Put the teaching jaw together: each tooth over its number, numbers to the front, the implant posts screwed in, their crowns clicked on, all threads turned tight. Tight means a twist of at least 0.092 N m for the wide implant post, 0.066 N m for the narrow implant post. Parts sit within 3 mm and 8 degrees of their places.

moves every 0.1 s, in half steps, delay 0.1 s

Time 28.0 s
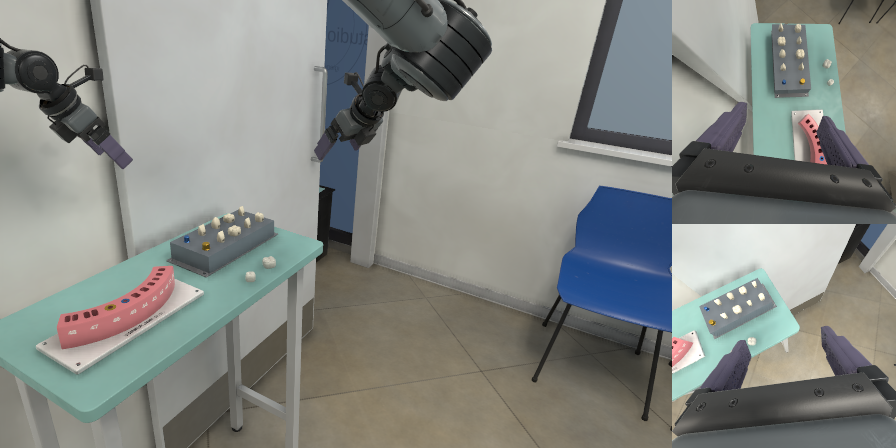C525 R505576517463575555578492563094e534511406 L390578489537582544574503433094e333508387

hold
R499498487492512503500
R500496465481532507500
R502496448476548509500
R502494442475556511500
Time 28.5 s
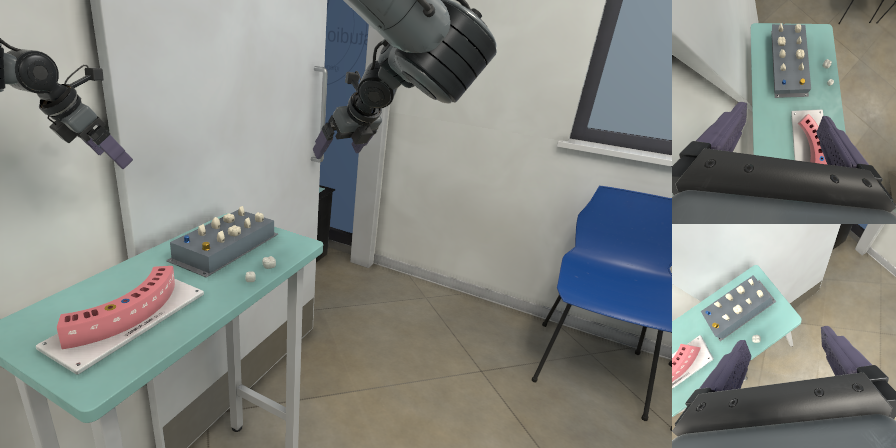C525 R505576510471579554589502545094e535511400 L390578489537582544574503433094e333508387

R502492437475562511500
R503490435477568512500
R503492431482574511500
R503492429484578510500
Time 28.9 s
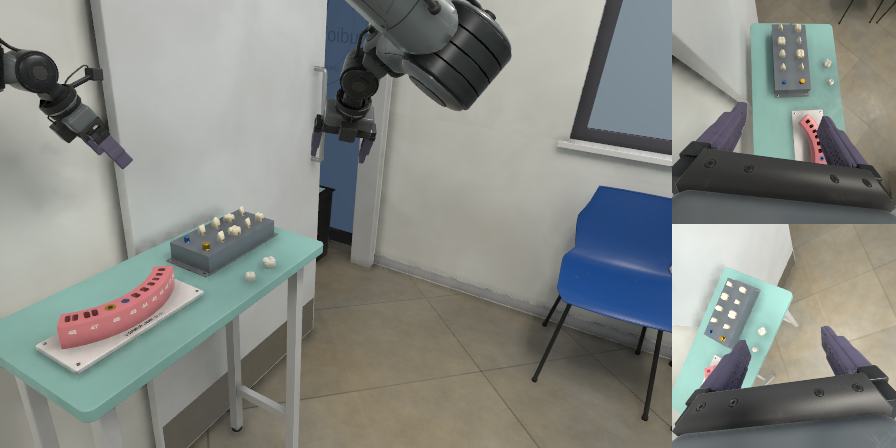C525 R506574498488586550599513501094e535511392 L390578489537582544574503433094e333508387

R502490428489580510500
R503488431493582510500
R503490431499582508500
R503490435504578506500
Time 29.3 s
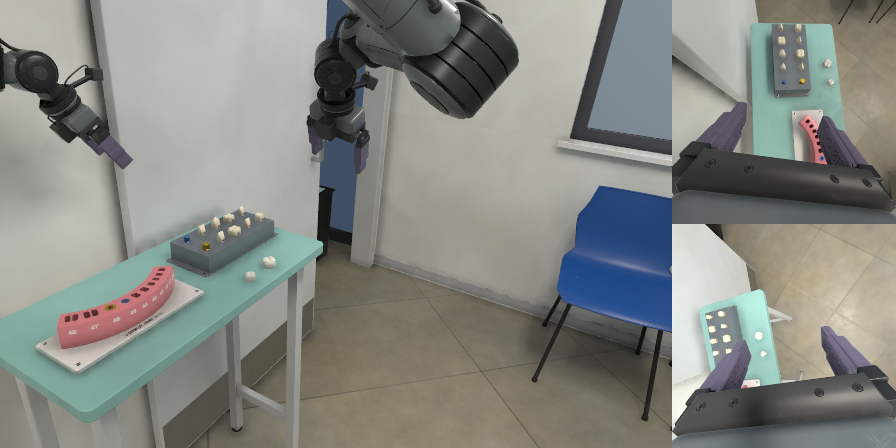C525 R506571482511589545580519443094e535512384 L390578489537582544574503433094e333508387

R502492446506564505500
R501494468505542502500
R501498483502524501500
R501500487502518501500
